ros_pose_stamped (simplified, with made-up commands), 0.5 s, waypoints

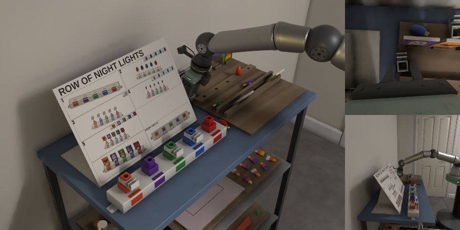R 796 -140 891, 25 -7 -97, -30 -95 -1, 40. Base. Camera 493 1015 1703, 24 -76 -61, -95 -30 0
pose: {position: {x: 0.7957, y: -0.1398, z: 0.8907}, orientation: {x: 0.980, y: -0.150, z: 0.129, w: 0.017}}
gripper: {position: 0.0397}
base: {forward: 0.0000, left: 0.0000, turn_left: 0.000}

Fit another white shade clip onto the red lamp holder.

pose: {position: {x: 0.7951, y: -0.1399, z: 0.8927}, orientation: {x: 0.980, y: -0.148, z: 0.129, w: 0.016}}
gripper: {position: 0.0217}
